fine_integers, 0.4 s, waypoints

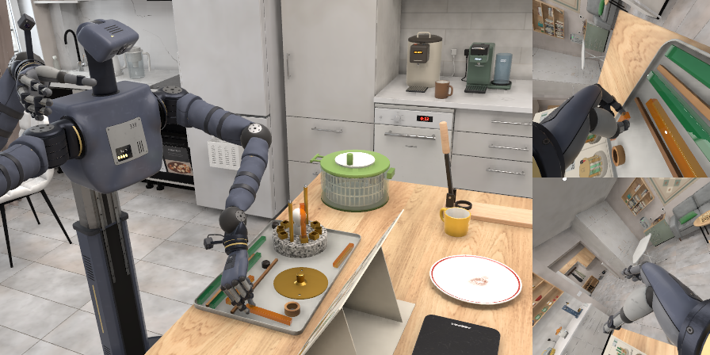R 518 -381 647, 95 29 -13, 30 -95 5, 96, tips 15 -12 123, 21 106 124, 4 106 125, -13 107 122, -28 104 102. L 624 -76 29, 50 11 -86, -22 98 0, 3, tips 15 -34 124, 15 -60 126, 7 -44 71, -10 -40 63, -21 -39 57. Camera 1409 -892 866, -60 70 -40, 77 63 -6
51768,-38081,64654,-22136,-3871,-19499,9600,1494,-1202,12307,2112,10564,12424,394,10633,12532,-1255,10668,12163,-2816,10436,10223,62367,-7626,2887,-2901,25879,795,280,1473,-3390,12448,1548,-5971,12608,673,-4369,7103,-952,-3977,6293,-2149,-3941,5662

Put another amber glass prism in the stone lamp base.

51726,-38074,64679,-22132,-3872,-19503,9600,1492,-1200,12307,2112,10562,12425,393,10631,12533,-1256,10666,12164,-2816,10434,10224,62459,-7662,9277,-3041,27152,624,0,1505,-4039,12278,1640,-5317,12428,672,-4371,6871,-1006,-4068,6091,-2149,-4043,5489
